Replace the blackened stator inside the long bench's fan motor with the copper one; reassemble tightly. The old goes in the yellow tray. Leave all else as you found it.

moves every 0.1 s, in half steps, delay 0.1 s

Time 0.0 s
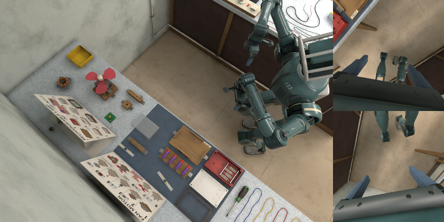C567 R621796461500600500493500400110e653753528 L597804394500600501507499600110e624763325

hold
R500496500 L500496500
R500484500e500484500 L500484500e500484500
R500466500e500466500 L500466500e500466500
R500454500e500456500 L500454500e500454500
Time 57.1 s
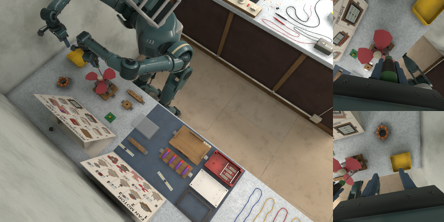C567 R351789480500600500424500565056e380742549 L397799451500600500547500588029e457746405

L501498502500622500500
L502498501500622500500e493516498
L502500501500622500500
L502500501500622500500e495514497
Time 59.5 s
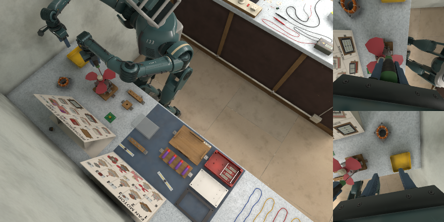C567 R351789480500600500424500565056e380742549 L397799452500600500568500573029e456747405

L501504496500378500500
L501504496500378500500e508478506
L501504498499378498500
L501504498498376499500e507474513
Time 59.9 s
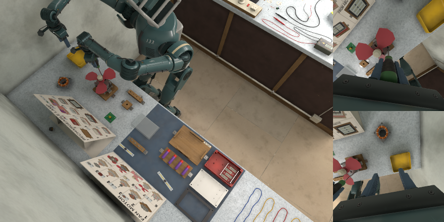C567 R351789480500600500424500565056e380742549 L397799451499600501487499599029e458742406

L501504498498376501500
L501504498498378501500e509474510
L504504499500378500500
L504504499500378500500e508470516
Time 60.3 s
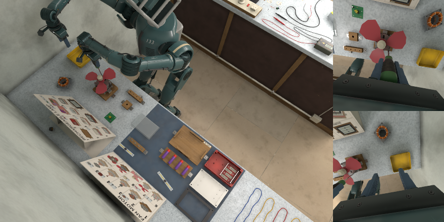C567 R351789480500600500424500565056e380742549 L398799451500600500415500552029e460737408

L502504501500386500500
L502504501499428498500
L500504500499472498500
L500504500
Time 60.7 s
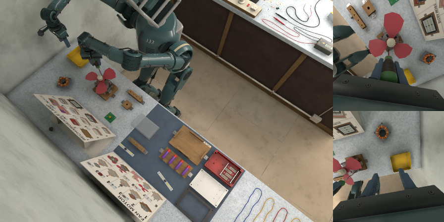C567 R351789480500600500424500565056e380742549 L398799451500600500401500490029e461733411

hold
L500502500498502501500
L500492500498512501500
L500484500500528500500
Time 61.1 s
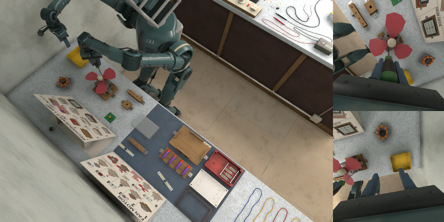C567 R351789480500600500424500565056e380742549 L398799451500600500400500490029e461733411

L498482499500564500500e498508494
L496490499500598500500e494518491
L490496501500614500500e488526493
L485498498500616500500e484528496
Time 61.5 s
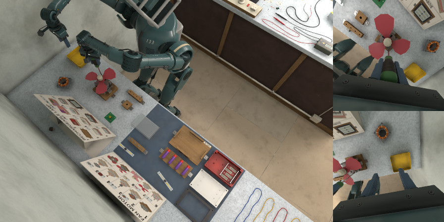C567 R351789480500600500424500565056e380742549 L398796451499600500410500543029e460737409

L482500496499618498500e483530498
L480500495499618498500e482530503
L478500493500618500500e485528504
L475500490502618499500e486528504
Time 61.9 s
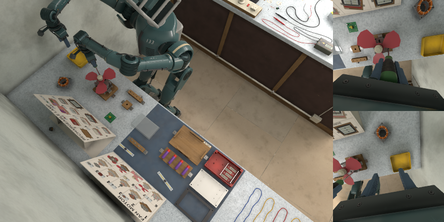C567 R351789480500600500424500565056e380742549 L394796450500600500473500596029e456743409

L476500486500618500500e485524506
L479500483500618500500e490520503
L483500482500618500500e494520500
L488500478500618500500e495518495
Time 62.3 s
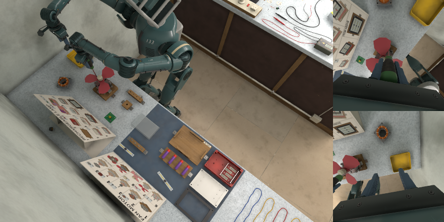C567 R351789480500600500424500565056e380742549 L389796447500600500556500583029e454748410

L492500477500620500500e498514492
L494500479500618500500e501514489
L497500482502618499500e501512489
L500500484500618500500e501510489
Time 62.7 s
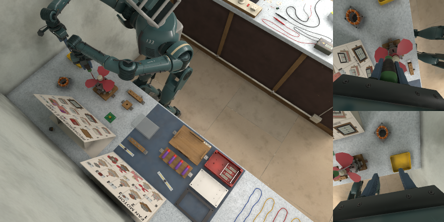C567 R351789480500600500424500565056e380742549 L387796442500600500599500511029e453751408

L503500487500618500500e500508492
L502500493500618500500e504510491
L503504495502618499500
L503508497500618500500
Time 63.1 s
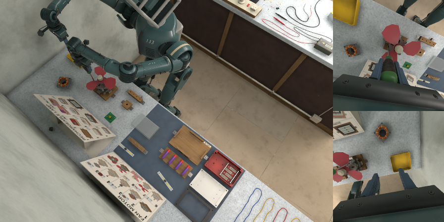C567 R351789480500600500424500565056e380742549 L388796440500600500572500431029e454753406

L501512498500618500500e500512494
L502514499500610500500e499508496
L502514499500570500500
L500512500500528500500
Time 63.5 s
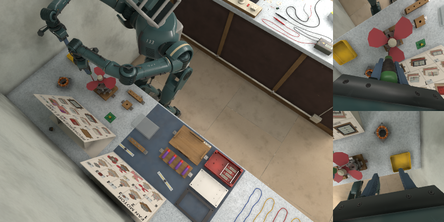C567 R351789480500600500424500565056e380742549 L388799439500600500500500400029e454756405

L500508500
hold
hold
L498506501500450500500
